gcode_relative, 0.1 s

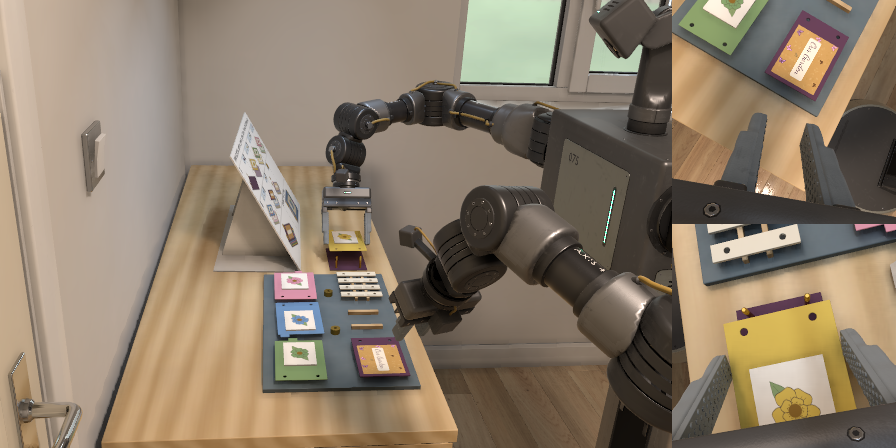R 472 -401 871, 4 52 -85, 100 -6 1, 84. L 482 179 976, 14 -55 -82, -97 -26 1, 28. Base. Camera 747 1015 1483, -16 -91 -37, -99 16 4

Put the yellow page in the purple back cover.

T1 G91 G1 X0.3 Y1.7 Z-0.1 A0.0 B0.0 C0.0 S78.2
